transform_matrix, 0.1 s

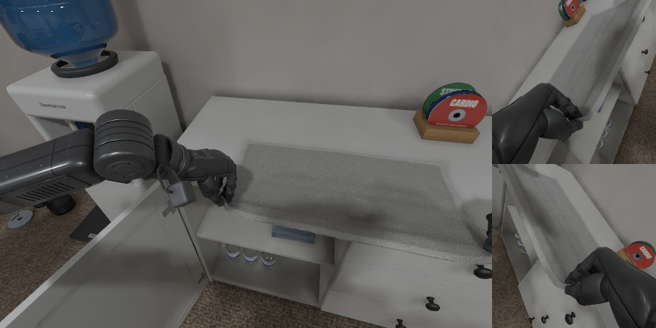R 465 -292 422, 4 3 -100, 82 57 5, 0, tips 16 38 125, 22 52 126, 3 49 125, -13 47 122, -27 49 109. L 465 167 421, 4 -3 -100, -82 57 -5, 0, tips 16 -39 125, 21 -54 126, 6 -53 126, -13 -47 121, -27 -49 110. Camera 194 23 790, 70 23 -68, 26 -96 -6
right matrix: -0.574 0.818 0.038 0.465 0.819 0.573 0.032 -0.292 0.005 0.049 -0.999 0.422; gripper: 0.000; thumb: 0.016 0.038 0.125; index: 0.022 0.052 0.126; middle: 0.003 0.049 0.125; ring: -0.013 0.047 0.122; little: -0.027 0.049 0.109
left matrix: -0.572 -0.819 0.040 0.465 -0.820 0.572 -0.031 0.167 0.002 -0.051 -0.999 0.421; gripper: 0.000; thumb: 0.016 -0.039 0.125; index: 0.021 -0.054 0.126; middle: 0.006 -0.053 0.126; ring: -0.013 -0.047 0.121; little: -0.027 -0.049 0.110

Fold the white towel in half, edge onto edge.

right matrix: -0.536 0.843 0.039 0.481 0.844 0.535 0.031 -0.292 0.006 0.049 -0.999 0.438; thumb: 0.021 0.080 0.101; index: 0.018 0.026 0.113; middle: 0.005 0.039 0.119
left matrix: -0.539 -0.842 0.040 0.481 -0.842 0.538 -0.025 0.168 -0.001 -0.047 -0.999 0.437; thumb: 0.021 -0.082 0.101; index: 0.019 -0.029 0.114; middle: 0.005 -0.038 0.119; little: -0.027 -0.050 0.110
